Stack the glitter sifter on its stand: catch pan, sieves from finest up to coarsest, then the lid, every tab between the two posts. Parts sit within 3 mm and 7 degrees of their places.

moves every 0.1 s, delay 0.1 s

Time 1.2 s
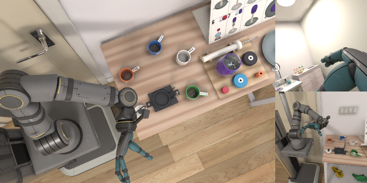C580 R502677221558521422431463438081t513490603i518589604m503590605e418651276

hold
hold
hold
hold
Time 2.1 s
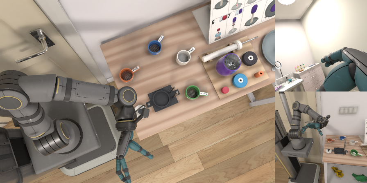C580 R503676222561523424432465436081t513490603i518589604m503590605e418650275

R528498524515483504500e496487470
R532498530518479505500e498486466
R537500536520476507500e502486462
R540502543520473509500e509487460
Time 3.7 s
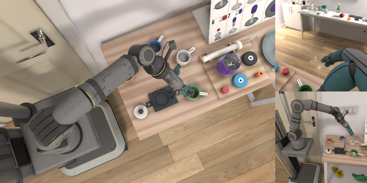C580 R543699297553580530545504411081t513490603i518589604m503590605e448647254

R498525547495483503500e512511523
R497519536496487502500e507509518
R497513524497491501500e504506513
R498507513
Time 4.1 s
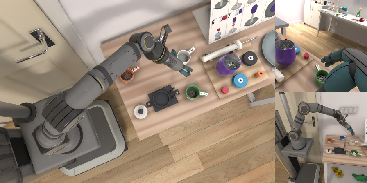C580 R543709315542584534562501422081t513490603i518589604m503590605e453651262

R500503505
hold
hold
hold
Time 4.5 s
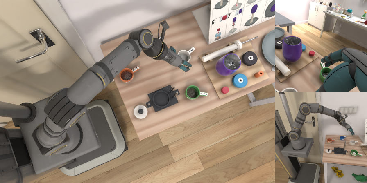C580 R542711318540585535565500424081t513490603i518589604m503590605e454652264

hold
hold
R500499499
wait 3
R503504501t500503501i500497501m500497500
R505510504t500505501i500495501m500495500
R512519511m500495500
R517528518t500504500i500497500m500496500
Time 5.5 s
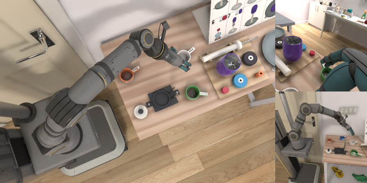C580 R543712319540585535565500424080t513493604i518585605m503586605e454652264

R519538520t500508501i500496501
R517546518501500499500t500501500i500499500
R513550514m500499500
R510548510
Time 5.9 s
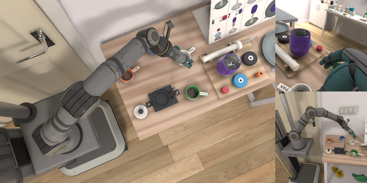C580 R549725325540585535565500424072t513498605i518582606m503583605e461660270

R507538506
R504527503
R502514501
hold
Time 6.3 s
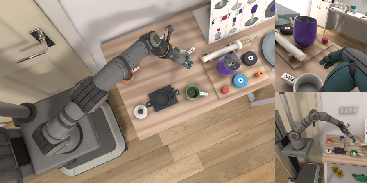C580 R551737327541584535566500424074t513496604i518583605m503583605e466667275

hold
hold
R502505501
R504511503
R505517504
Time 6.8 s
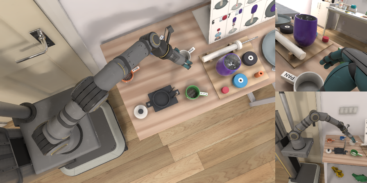C580 R551739328541584535565500424074t513496604i518583605m503583605e466668276

R505519504
R503518503
R502515502
R501509501
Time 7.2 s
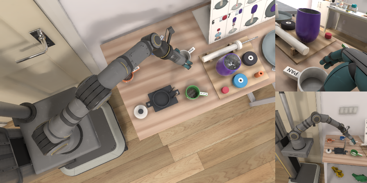C580 R553745329541584535565500424074t513496604i518583605m503583605e468672278

R500504500499500500500
R500501499
hold
hold
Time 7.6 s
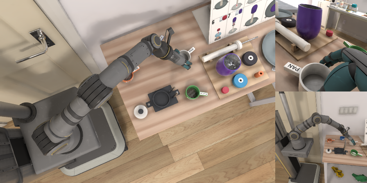C580 R553747329541585535565499424074t513496604i518583605m503583605e469673279

Rt500503500i500497500m500497500
Rt500509500i500492500m500492500
Rt500502500i500499500m500499500
Rt500506500i500497500m500498500
Rt500503500i500497500m500496500
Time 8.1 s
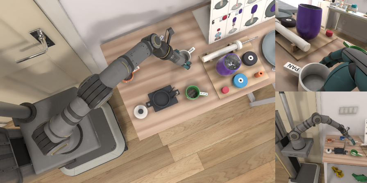C580 R553747329541585534565499424063t513502605i518577605m504578605e469673279

Rt500504500
Rt500504500i500496500m500495500
Rt500502500i500499500m499500500
Rt500507500i500496500m500499500
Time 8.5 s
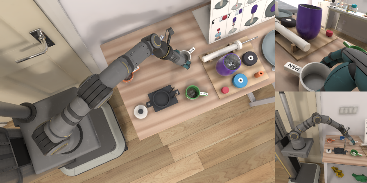C580 R553747329541585534565499424058t513504605i518575605m503574605e469673279

Rt500512500i500493500m500498500
R500498500t500512500m500497500
R500494499t501513499i500491500m500495499
R498487497m500494499
R492478490500501500500
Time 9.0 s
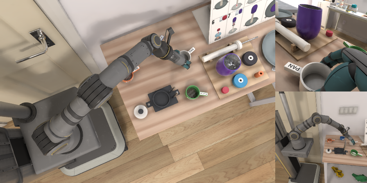C580 R553747329541585534565499424055t513507605i518574605m503575605e469673279

R483472481500503501500
R472474471500504501500
R464481462500505501500
R458488457500505500500
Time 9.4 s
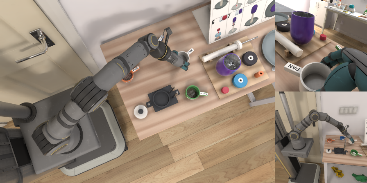C580 R548739325541585534564500423055t513506604i518574605m503574605e465665274

R455493455500505500500
R454496456500505500500
R454497456500504501500
R455498456500505501500
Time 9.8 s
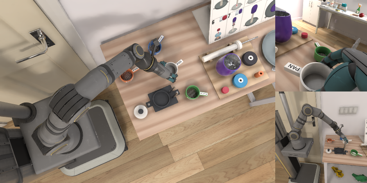C580 R534736311543584532560500420055t513506604i518574605m503574605e454653266

R456500454500505501500
R462504451500507500500
R471507449500510500500
R489512453500512500500
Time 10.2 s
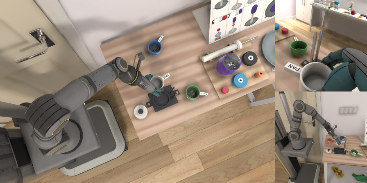C580 R519736296545584530555500417055t513506604i518574605m503574605e443646258

R504515460500514501500
R514514472500512501500
R515510482499509501500
R510505491
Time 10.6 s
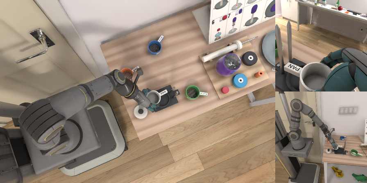C580 R518740282548584524543501410055t513506604i518574605m503574605e443645256

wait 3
R501500500
hold
R501500501501500499500
R502501502501501498500
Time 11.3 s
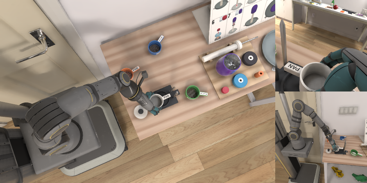C580 R520741279549585521539500408055t513506604i518574605m503574605e445646257

R505501504500502497500
R509501506500502497500
R512501507
R514500506
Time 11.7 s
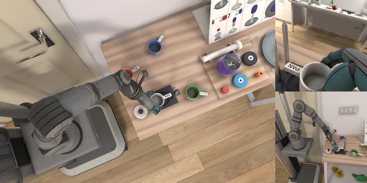C580 R522742281551583520538499407055t513506604i518574605m503574605e447647258

R513502505
R511504504i499492500m501496500
R508507503
R505508502
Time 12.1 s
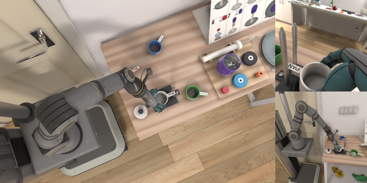C580 R526742283552583520537499407055t513506604i518574605m503574605e450649260

R502508500
R501506500
hold
hold
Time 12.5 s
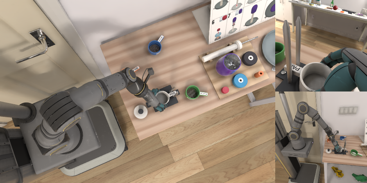C580 R527745283552583520537499407055t513506604i518574605m504574605e452650262

hold
Rt500506500i500496500m500498500
Rt499500500i500499500m500499500
Rt500499500i500501500m500501500
Rt500499500i500502500m500502500
Rt500498500i500502500m500503500
Rt500497500i500503500m500503500
Rt500491500i500508500m500508500
R500500499i500506500m500506500
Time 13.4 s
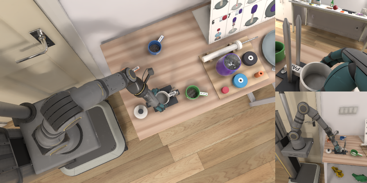C580 R527745283552583520537499407061t513503604i518577605m504577605e452650262

hold
hold
R499497499
R498492499
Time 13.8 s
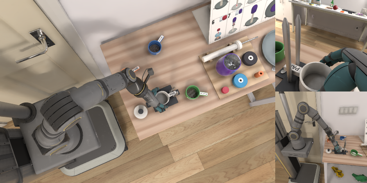C580 R527745283552583520537499407075t513495604i518583605m504583605e452650262

R491485501
R482477505500499501500
R471476513499497502500
R462481522499494503500
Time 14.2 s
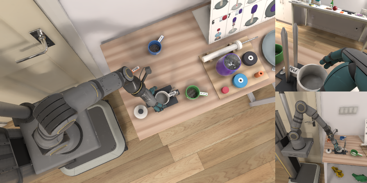C580 R523740284552583521538499407075t513495604i518583605m504583605e448648260

R456490529498493504500
R454496533498492504500
R453500534498492504500
R453503533498492504500
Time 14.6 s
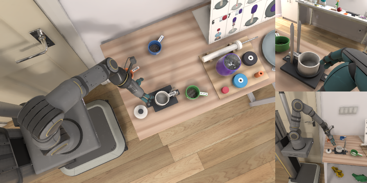C580 R509736293547585523545499411075t513495604i518583605m504583605e441645258

R454506532498493504500
R457508530498493504500
R464508526499494504500
R474507519499496503500
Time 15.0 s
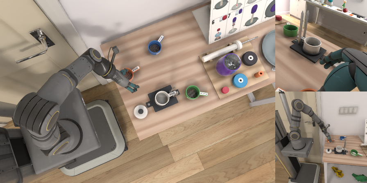C580 R493739304541588524553499415075t513495604i518583605m504583605e438645260

R484505511500498502500
hold
R498501501
R500500500
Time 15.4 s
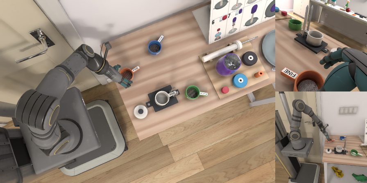C580 R487740308539589525555500416075t513495604i518583605m504583605e438646262

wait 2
R502504501
R504509502500499500500
R505515502
R505517502
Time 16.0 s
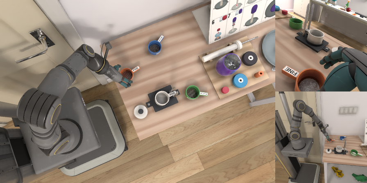C580 R488742309539589525555500417075t513495604i518583605m504583605e439646263

R504516501
R503513501
hold
hold
